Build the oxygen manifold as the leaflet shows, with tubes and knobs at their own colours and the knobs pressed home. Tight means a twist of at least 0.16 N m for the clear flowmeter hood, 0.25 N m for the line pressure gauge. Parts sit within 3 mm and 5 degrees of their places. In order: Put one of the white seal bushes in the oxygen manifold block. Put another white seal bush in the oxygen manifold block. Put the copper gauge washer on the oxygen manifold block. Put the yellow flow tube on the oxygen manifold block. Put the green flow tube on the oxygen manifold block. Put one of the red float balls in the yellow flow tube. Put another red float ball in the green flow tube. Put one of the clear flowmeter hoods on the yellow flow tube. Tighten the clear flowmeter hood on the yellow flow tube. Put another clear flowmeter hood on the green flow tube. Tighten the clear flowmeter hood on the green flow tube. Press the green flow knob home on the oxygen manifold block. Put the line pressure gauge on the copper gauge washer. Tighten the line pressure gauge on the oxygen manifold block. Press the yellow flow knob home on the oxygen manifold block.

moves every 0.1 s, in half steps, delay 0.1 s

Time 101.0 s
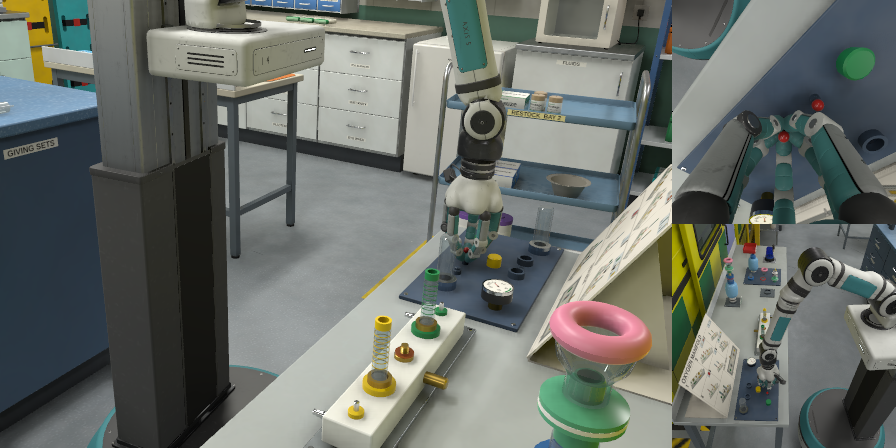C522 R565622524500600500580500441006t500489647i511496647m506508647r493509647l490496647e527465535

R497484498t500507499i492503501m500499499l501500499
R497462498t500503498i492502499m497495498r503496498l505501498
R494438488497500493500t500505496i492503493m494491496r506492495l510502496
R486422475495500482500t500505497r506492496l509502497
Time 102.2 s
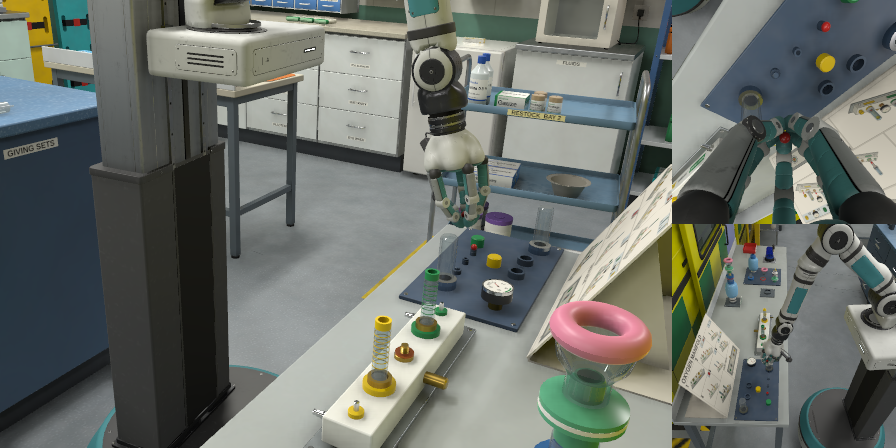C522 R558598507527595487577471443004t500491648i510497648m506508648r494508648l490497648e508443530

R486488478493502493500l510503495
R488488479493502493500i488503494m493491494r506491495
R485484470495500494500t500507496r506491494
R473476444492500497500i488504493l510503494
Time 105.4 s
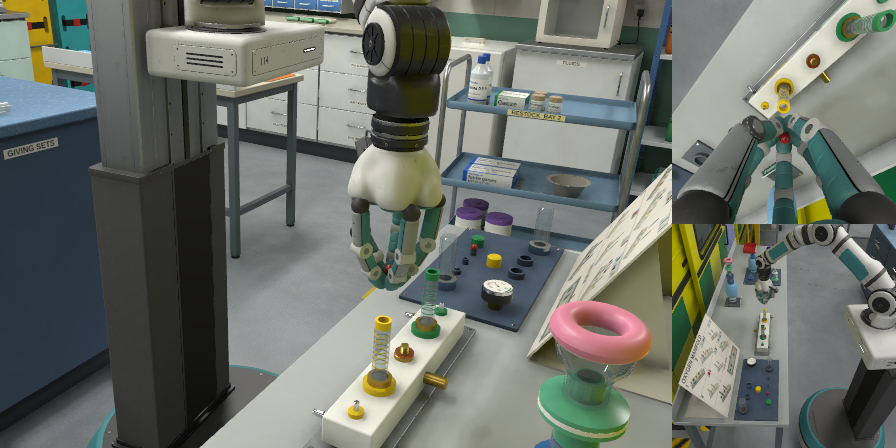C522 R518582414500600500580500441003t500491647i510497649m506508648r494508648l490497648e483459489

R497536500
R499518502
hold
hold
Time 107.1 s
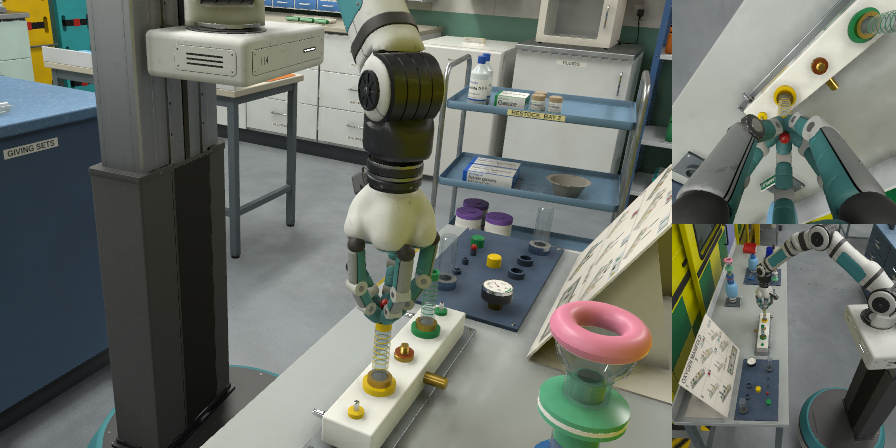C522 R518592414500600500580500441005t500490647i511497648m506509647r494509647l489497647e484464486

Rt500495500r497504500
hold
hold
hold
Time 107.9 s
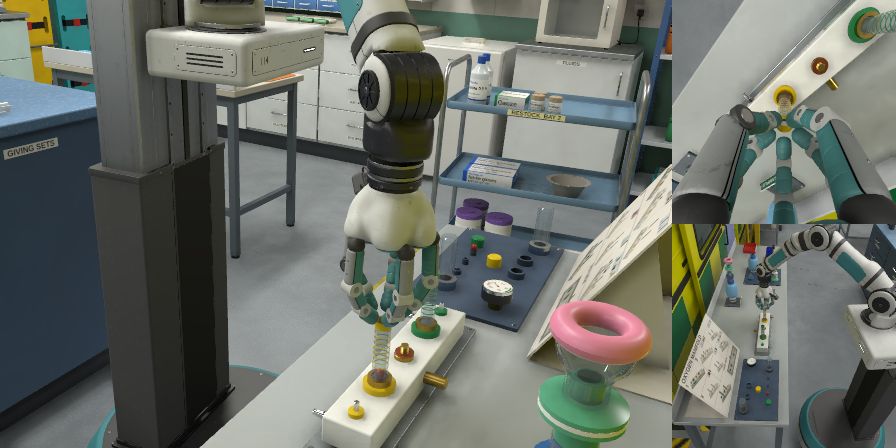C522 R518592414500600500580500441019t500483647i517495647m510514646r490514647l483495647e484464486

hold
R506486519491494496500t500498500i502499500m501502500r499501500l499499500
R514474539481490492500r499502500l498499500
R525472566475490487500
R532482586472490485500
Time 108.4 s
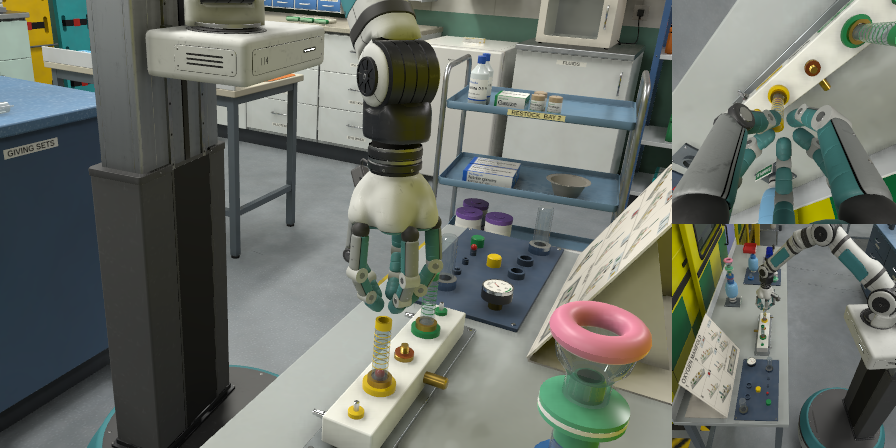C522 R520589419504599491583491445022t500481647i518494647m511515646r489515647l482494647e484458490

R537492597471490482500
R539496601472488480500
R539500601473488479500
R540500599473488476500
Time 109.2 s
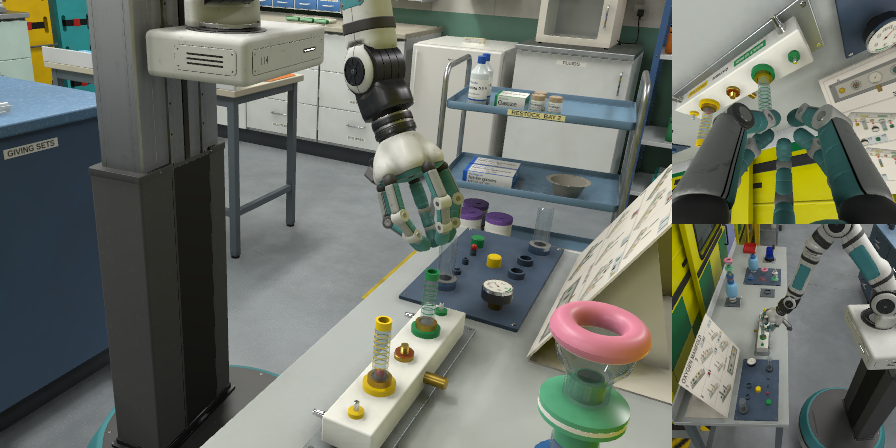C522 R538588461537583458580448470023t500481647i518494647m511516646r489516647l481494647e490440512

R540508596500486490500
R540508596506486495500
R541508595511486498500
R542510593515486503500
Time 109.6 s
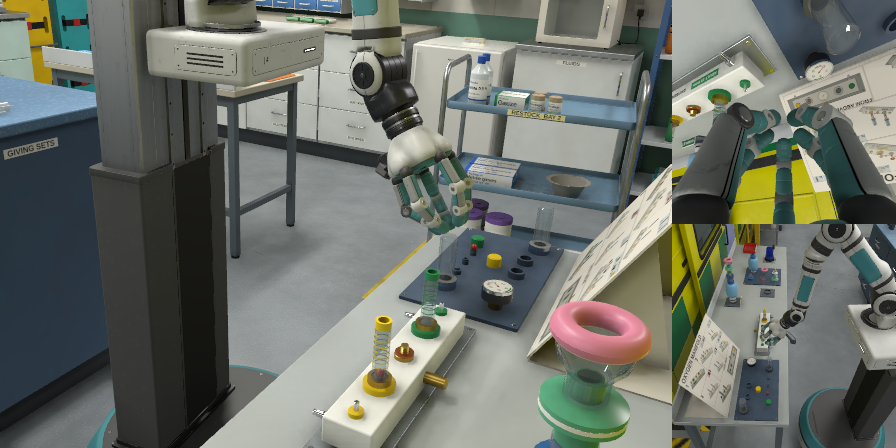C522 R547590482546580463580444477023t500481647i518494647m511516646r489516647l481494647e498440519

R542510593520486514500
R542512593523488523500
R542514593523488526500
R541514588520488527500
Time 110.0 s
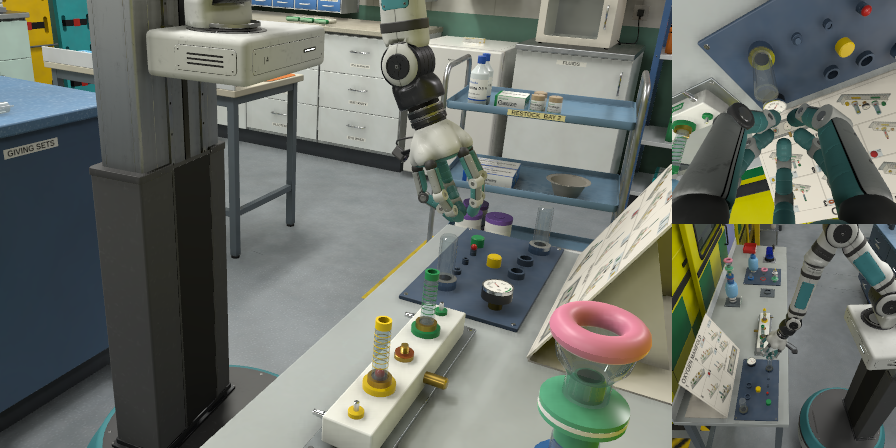C522 R557593503539590479588457478023t500481647i518494647m511516646r489516647l481494647e504440529

R528510561515492520500
R513504534509496511500
R509502521505496506500
R509502521504496505500
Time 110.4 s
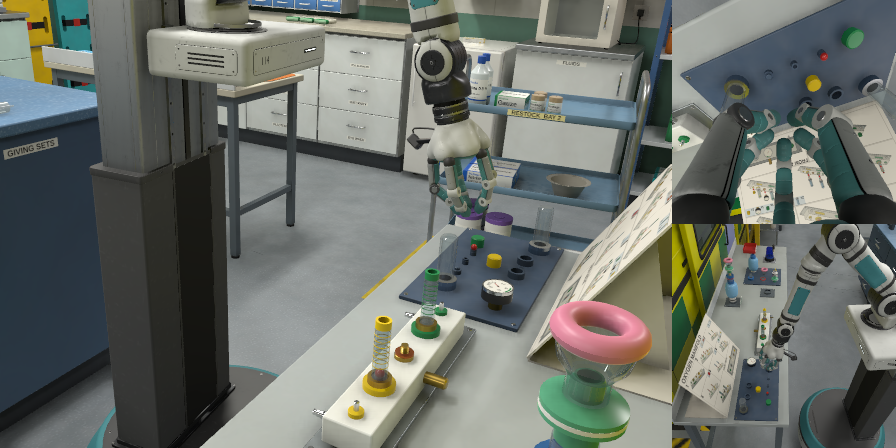C522 R561595515527596489593471479023t500481647i518494647m511516646r489516647l481494647e508441535

R509502519503498507500
R507502517503498507500
R507502517501498506500
R507504517501498506500
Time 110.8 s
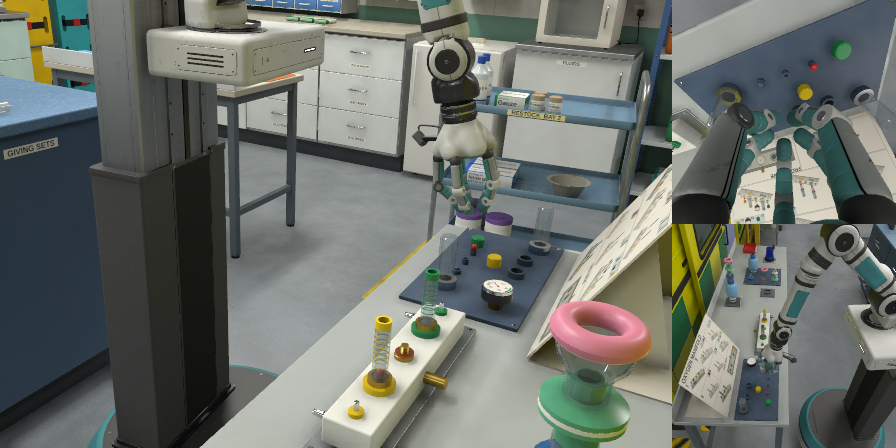C522 R564596519523597492595476481023t500481647i518494647m511516646r489516647l481494647e510442537

R506504519503498507500
R508504523504498508500
R519514543507494517500
R528526561509490526500
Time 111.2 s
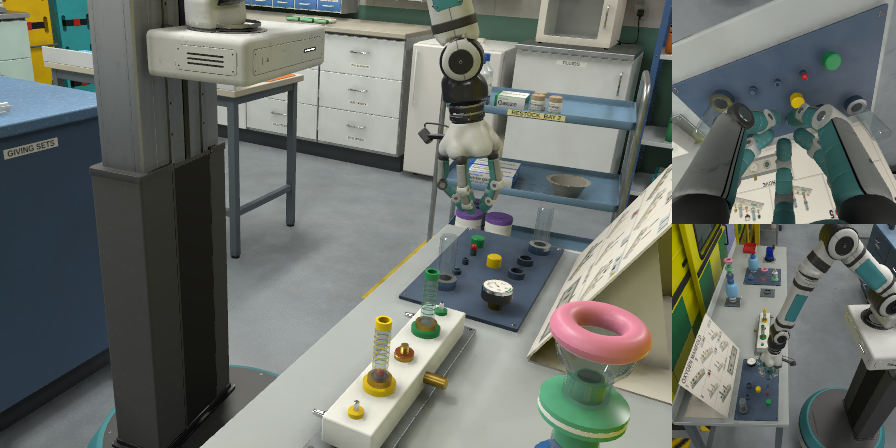C522 R566598524517598494597482482023t500481647i518494647m511516646r489516647l481494647e512443539

R527532556509490526500
R516530536505490521500
R506518516
hold
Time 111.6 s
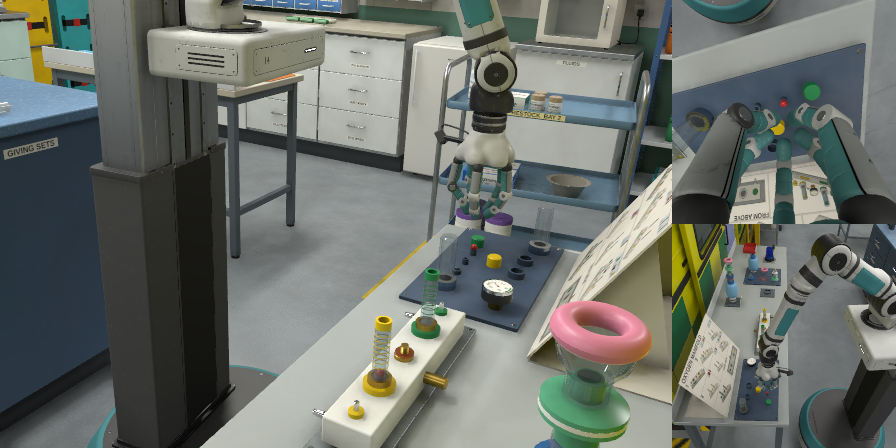C522 R570605534500600499599500489023t500481647i518494647m511516646r489516647l481494647e520452544

hold
R497498498502500501500
hold
hold
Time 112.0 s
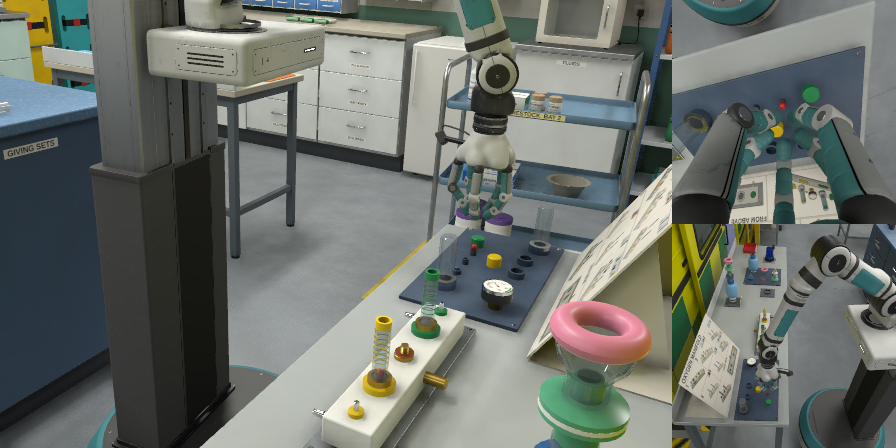C522 R570605535499600500599501489023t500481647i518494647m511516646r489516647l481494647e521453544

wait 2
R497496498
R498496496
R498498496
hold
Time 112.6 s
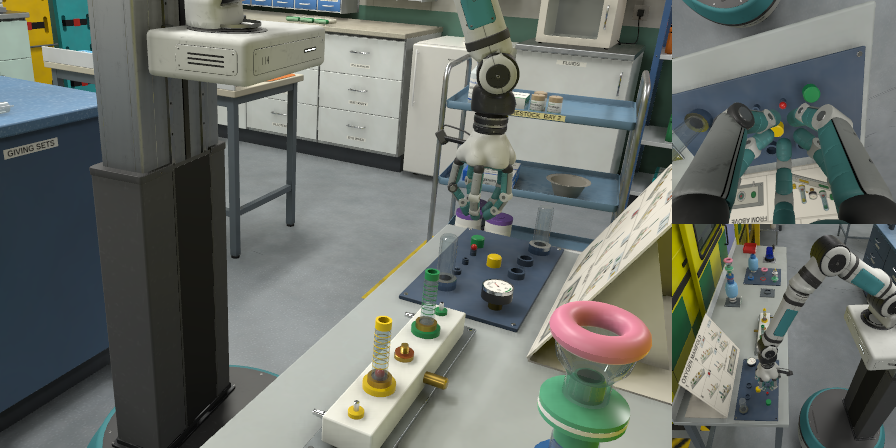C522 R570605534499600500599501489023t500481647i518494647m511516646r489516647l481494647e521453544

hold
hold
R497520498
R498544496
R498560496
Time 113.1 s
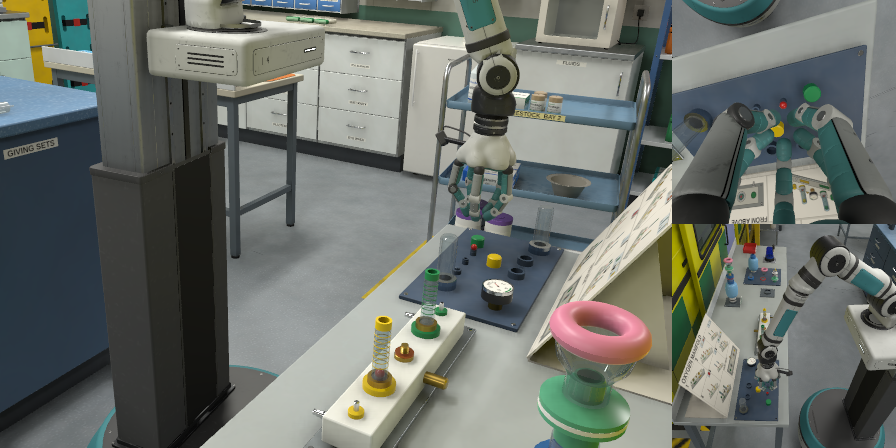C522 R570606534499600500599501489023t500481647i518494647m511516646r489516647l481494647e522454543

R498562499
R498552499
R497538500
R498520499
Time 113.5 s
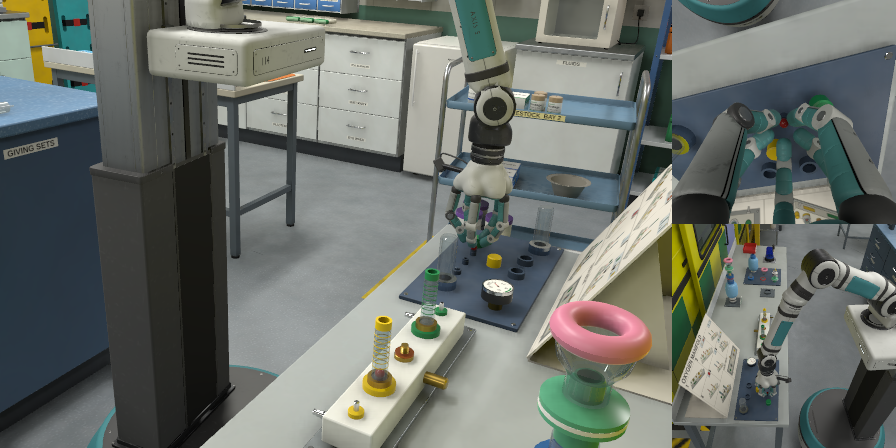C522 R570619534499600500599501489023t500481647i518494647m511516646r489516647l481494647e528464542

hold
hold
Rt500502500i498501500m499499500r501498500l503501500
Rt500505500i495502500m497496500r503496500l506502500
Rt500505500i495502500r503496500
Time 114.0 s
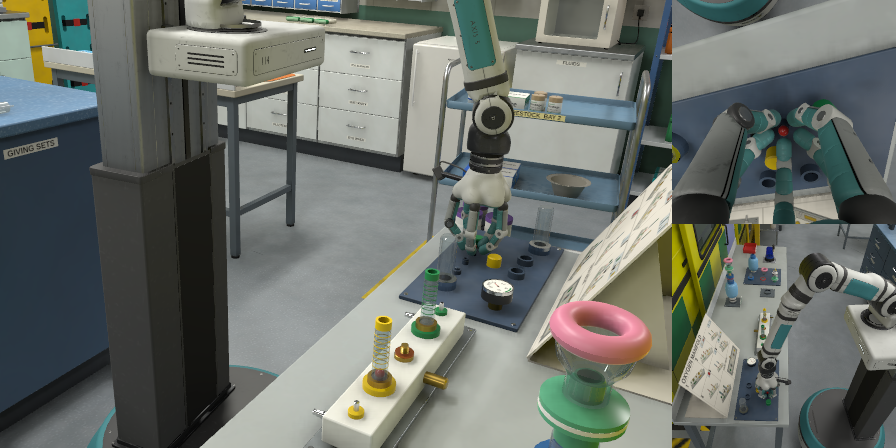C522 R570622534499600500599501489022t500481647i518494647m511515647r489516647l482494647e529467542

Rt500505500i494502500m497496500r503495500l506502499
Rt500505500i494502500m497496500r503495500l506502499
Rt500505500i494502500m497496500r503495500l506502500
Rt500501500i499500499m497495500r501498499l501500499
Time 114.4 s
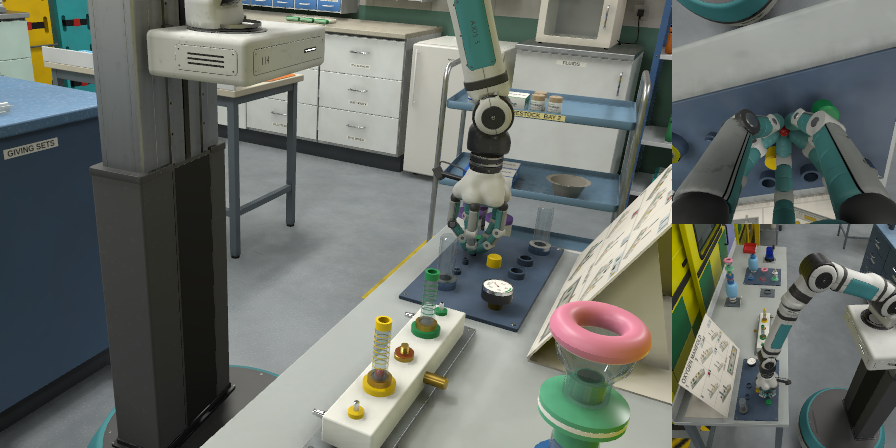C522 R570622534499600500599501489011t500487647i513496648m508511647r492511647l488496647e529467542

Rt500503497i494502496m497496497r504495496l506502496
Rt500506496i490503493m495493494r506492494l510503493
Ri490503494r506493495
Ri491503495l509503495
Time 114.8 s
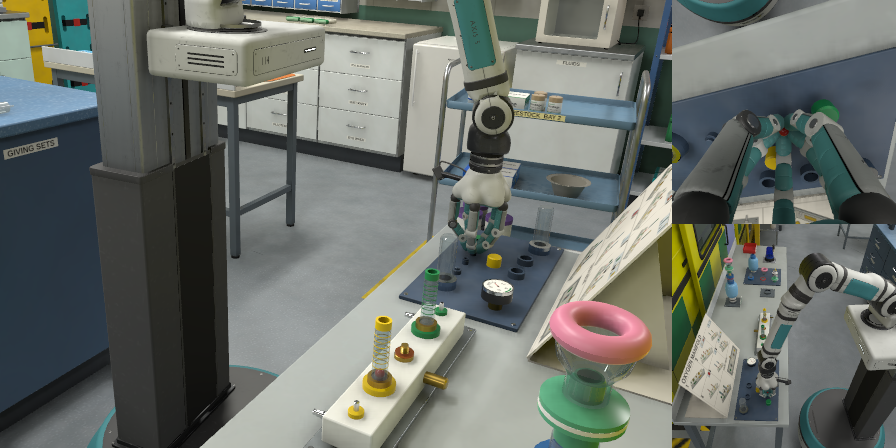C522 R570622534499600500599501489008t500488647i511496647m507510647r493509647l489496647e529467542

hold
hold
R495474494498500489500
R490450486494500477500
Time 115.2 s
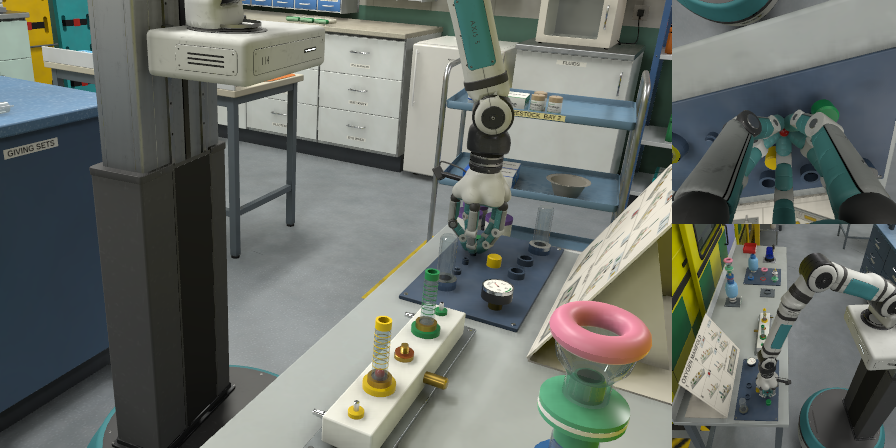C522 R570622534500600500599500489008t500488646i511496647m507510647r493509647l489496647e529467542

R479434463492500470500
R472434446490500469500
R475448448493500475500
R480468462493500485500
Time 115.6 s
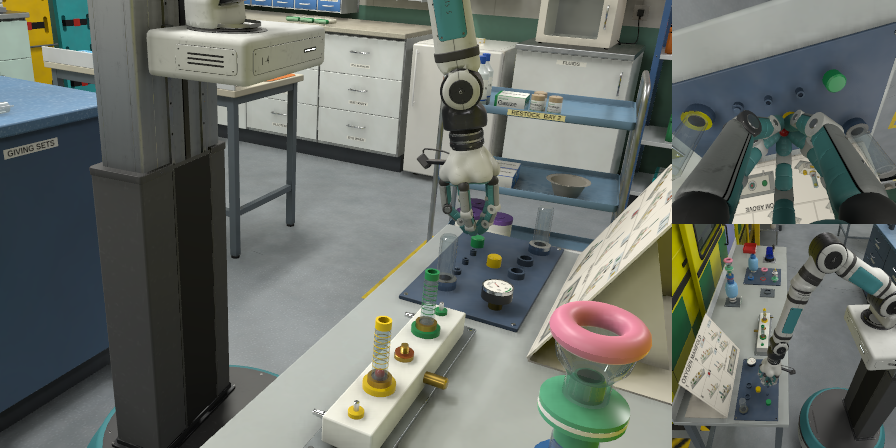C522 R566607524523597493597476489008t500488646i511496647m507510647r493510647l489496647e518451538

R486478468492500490500
R487480466492500490500
R484480467492500490500
R479476461490502486500
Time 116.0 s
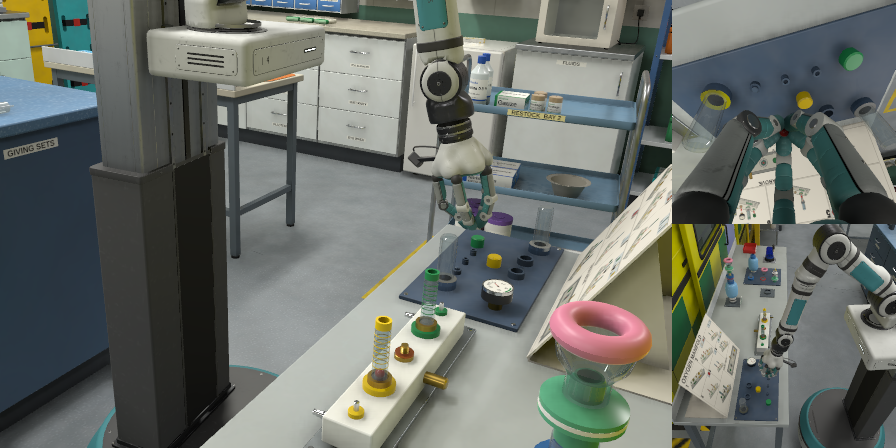C522 R564604518530595489595469491008t500488646i511496647m507510647r493510647l489496647e515448536

R470466438485502480500
R461458416478502475500
R458456407476502476500
R458456407479504485500
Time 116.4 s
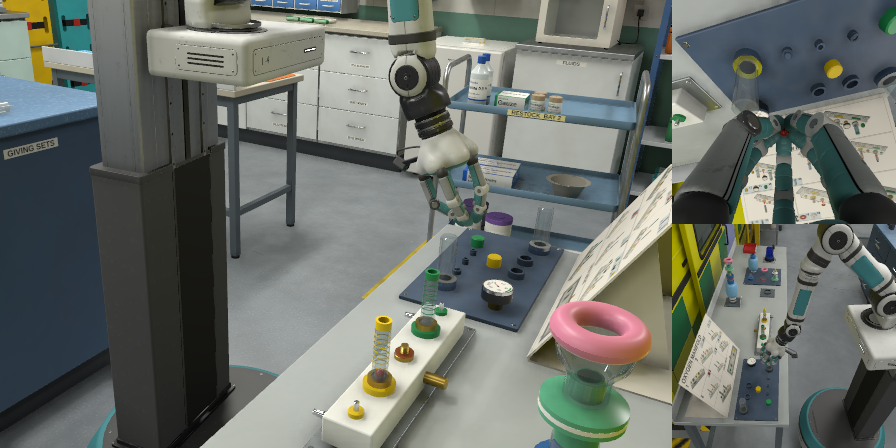C522 R557595501546586476588452496008t500488646i511496647m507510647r493510647l489496647e506442528

R460458404490504508500
R461460402503504527500
R462462400512504535500
R462464400516502536500
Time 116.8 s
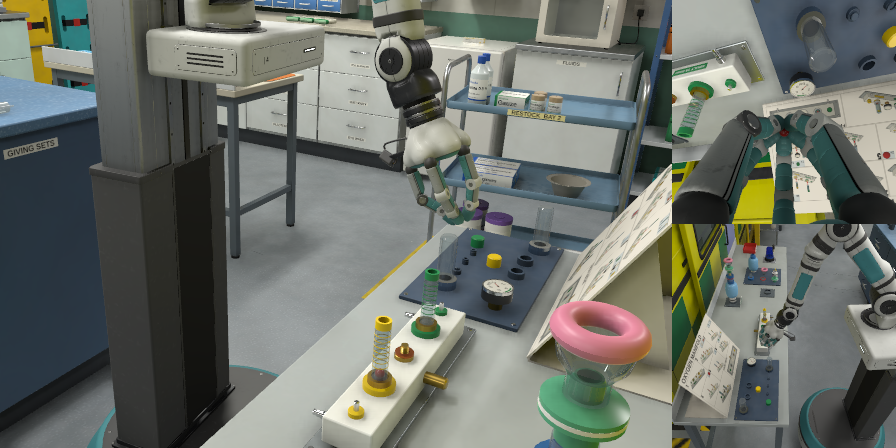C522 R550587482536589473592461495008t500488646i511496647m507510647r493509647l489496647e498438523

R461466399519502533500
R458468397520502531500
R460472401524500529500
R466480410523500526500
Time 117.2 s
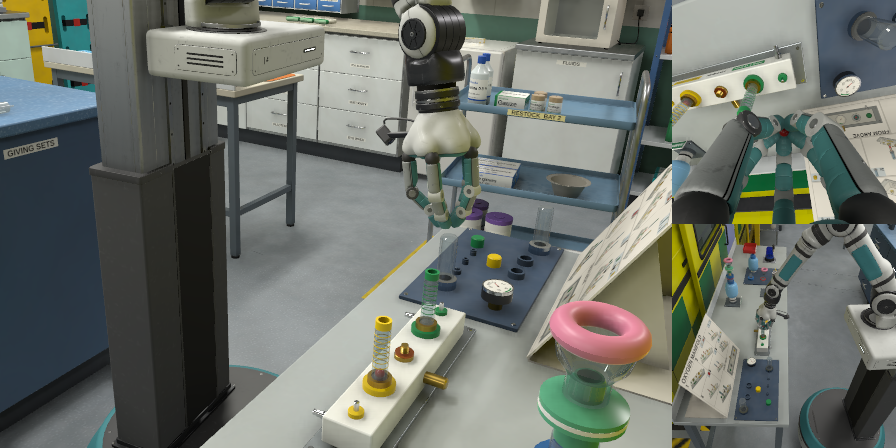C522 R541581461513598486598485490008t500488646i511496647m507510647r493509647l489496647e491438516

R473492430519500521500
R481500455514500515500
R489502480507500507500
hold
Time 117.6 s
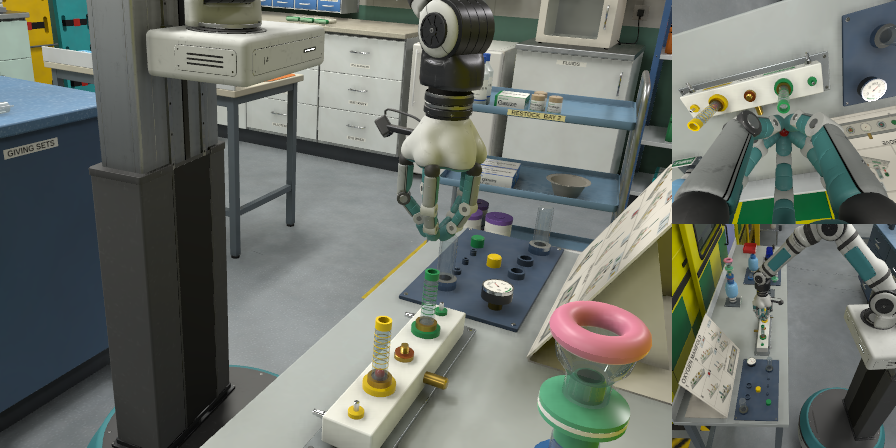C522 R536580448500600500599500489008t500488646i511496647m507510647r493510647l489496647e491445506

hold
hold
hold
hold
R500500503
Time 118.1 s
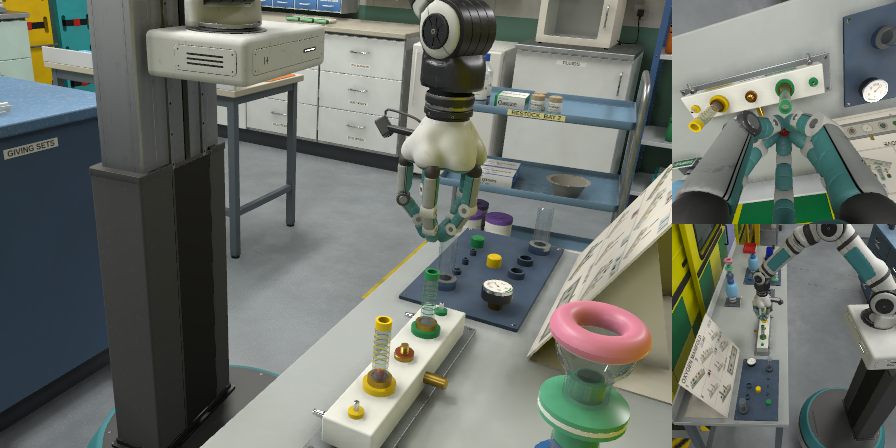C522 R536580448500600500599500489008t500488646i511496647m507510647r493510647l489496647e491446505

Ri491502495r504493495
hold
hold
R499528502
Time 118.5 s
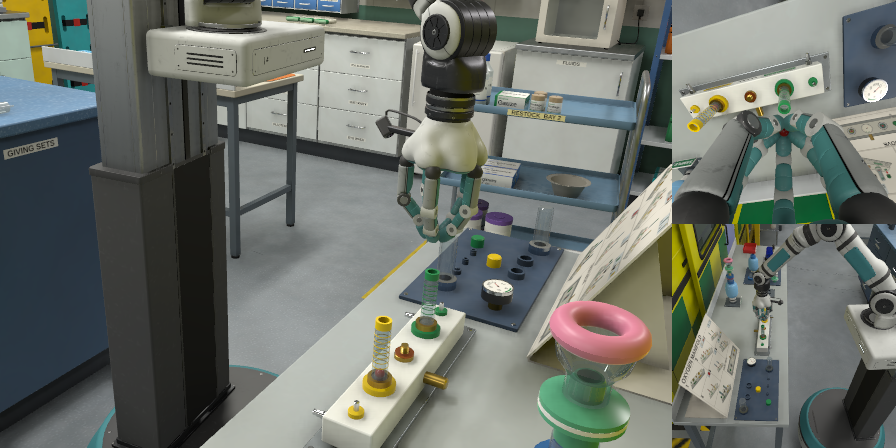C522 R536580448500600500599500489008t500488646i511496647m507510646r493509646l489496647e491446505

R500556500
R500558500
R499538502
R498518503
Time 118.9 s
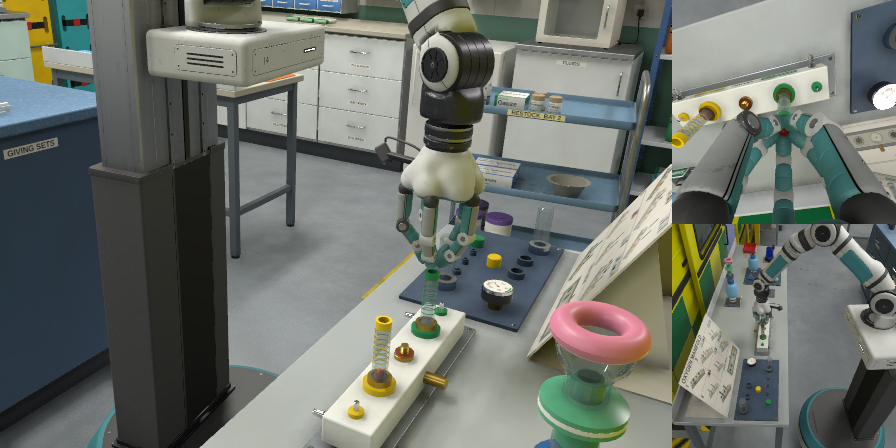C522 R536590448499600500599501489008t500488646i511496647m507510646r493509646l489496647e494451502

hold
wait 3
Rt500504498i494501497m497495497r503495497l507502496
Rt500501499i498500499m499498499r501498499l502501499
Rt500499500i501500500m500501500r500501500l499500500
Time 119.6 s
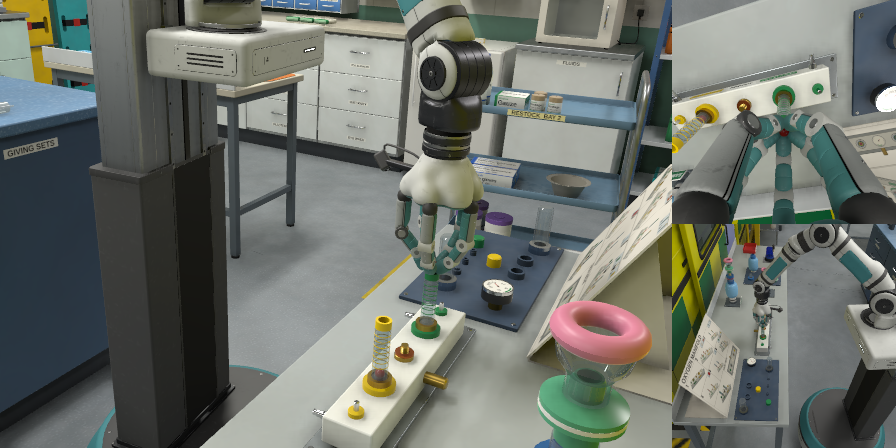C522 R536592448500600500599500489008t500488647i511496647m507510646r493509646l489496647e495452501

hold
Rt500499500m500501500r499501500l499500500
Ri501500500m501501500
Rt500497500i503499500m502502500r498502500l497499500
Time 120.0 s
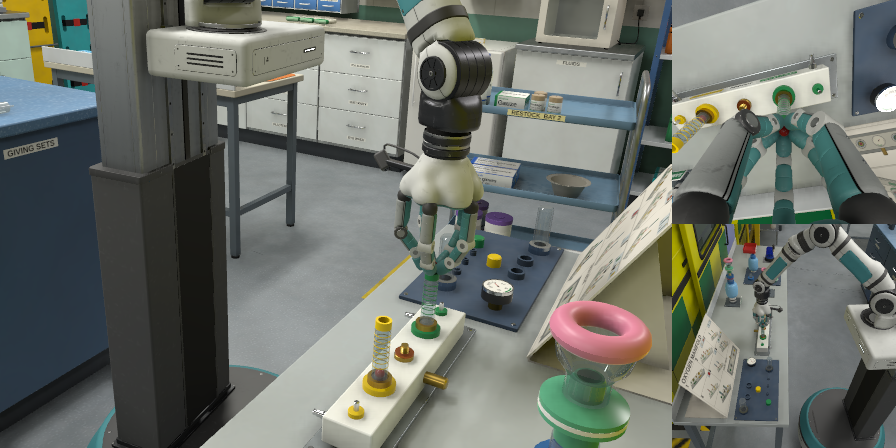C522 R536592448500600500599500489011t500487647i513496647m508511647r492511647l487496647e495452501

Rt500497500i504499500m502503500r498503500l497499500
Rt500497500m502502500l496499500
hold
hold
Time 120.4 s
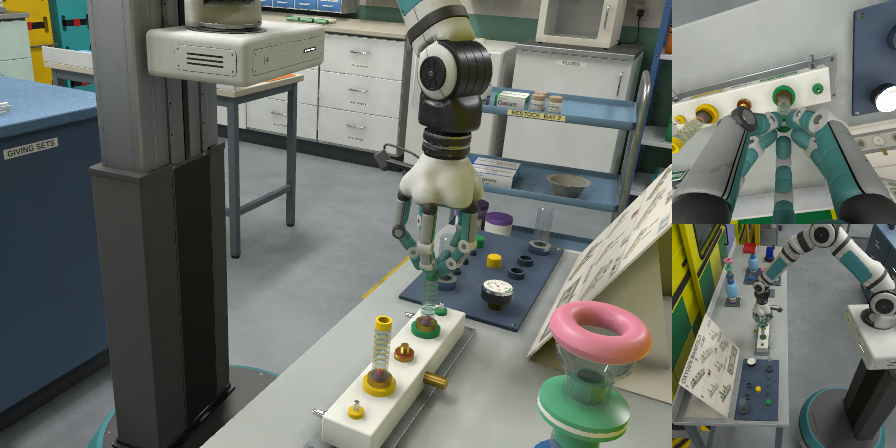C522 R536592448500600500599500489017t500483647i516495647m510514647r490513647l485495647e495452501

hold
R503490520497486498500t500499500m501501500r500501500
R511482544493470495500t500495500i504498500m503504500r498504500l496499500
R517482570490464493500t500492500i507497500m505506500r496507500l493498500
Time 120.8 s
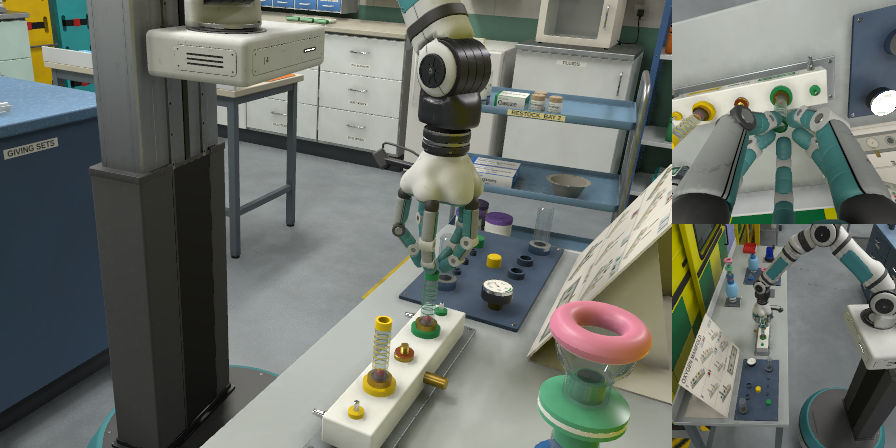C522 R537591451501600498600499496020t500482647i517495647m510514647r489514647l483495647e495451502

R521486588489464492500t500490500i510496500m506508500r494509500l490497500
R526490599490464490500t500492500i508497500m505507500r495507500l492497500
R528490603493464493500
R527492604499464502500
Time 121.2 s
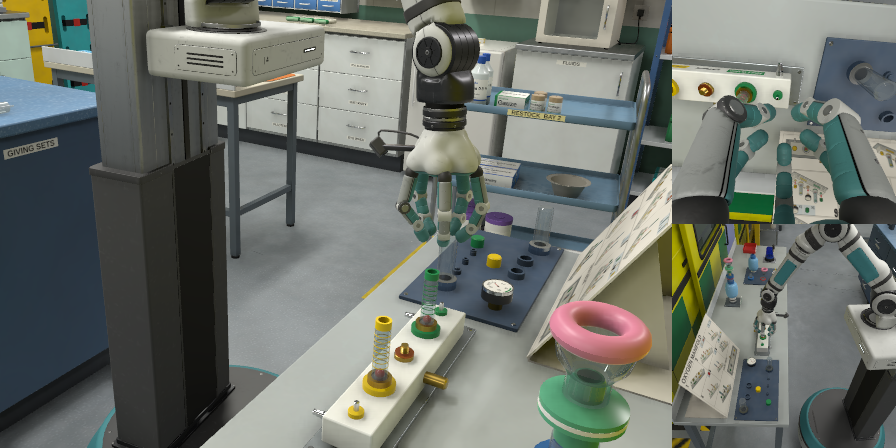C522 R543588469508599492597494524040t500471647i526491647m516522647r484523647l474492647e495443513

R528492603504464508500
R527494597508464510500
R526494589509464511500
R521496571508464510500
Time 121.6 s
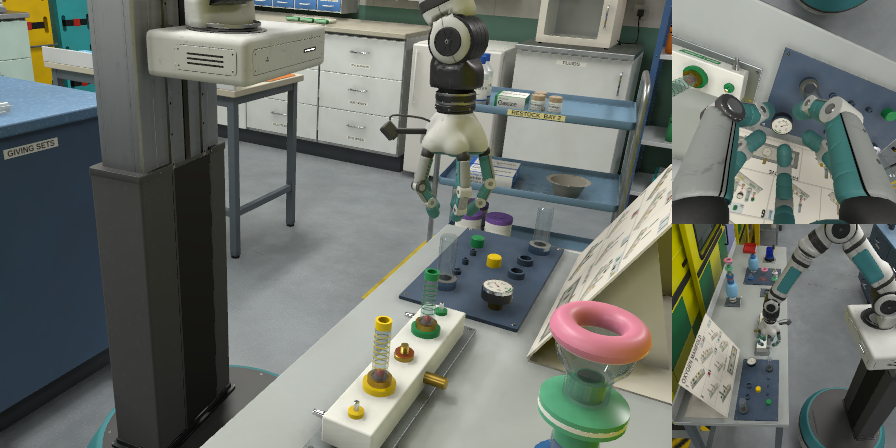C522 R549587494503600497586499552043t500470647i527491647m517524647r483524647l472491647e500439525

R513496551505466506500
R506498526505480503500
hold
R498498499
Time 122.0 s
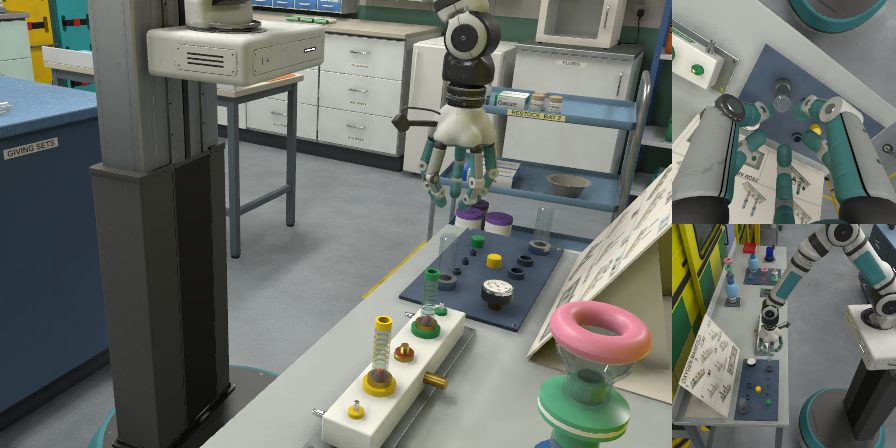C522 R551587501500600500576500565043t500470647i528491647m517524647r483524647l472491647e502439528

R497498498500500500500
R497498500
hold
R498502499
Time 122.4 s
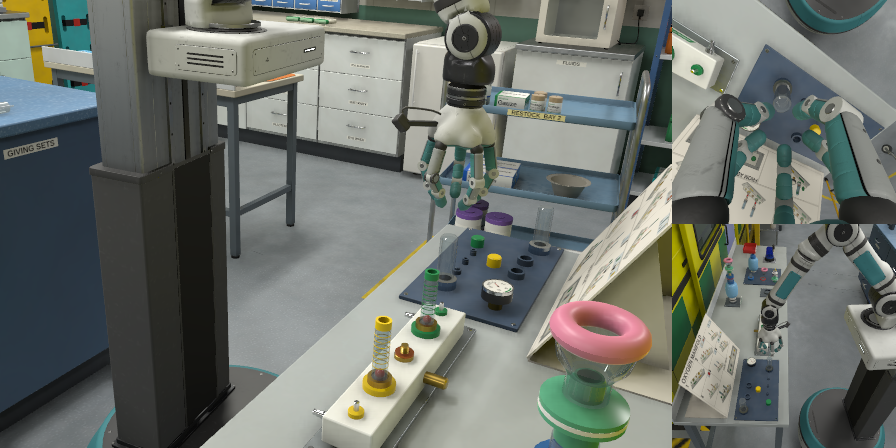C522 R551587501500600500576500565043t500470647i528491647m517524647r483524647l472491647e502439528

R498524496
R498550496
R497570498
R498578499
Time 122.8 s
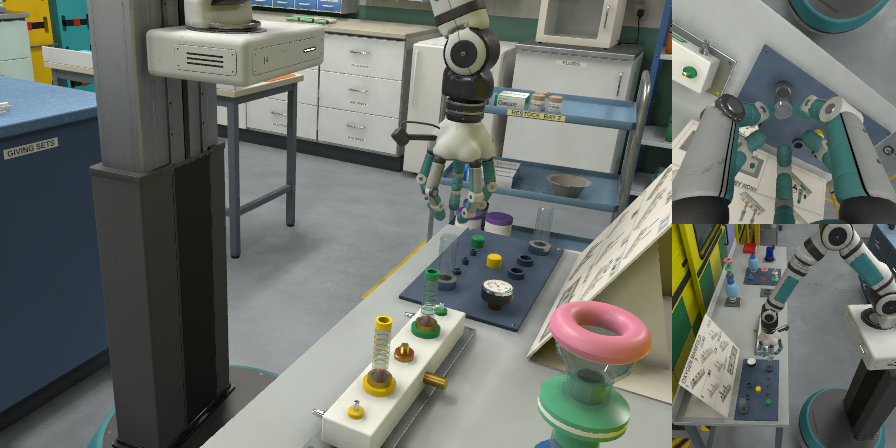C522 R551594500499600500576500565043t500470647i528491647m517524647r483524647l472491647e505442526

R497566500
R497548500
R497522500
R497506500
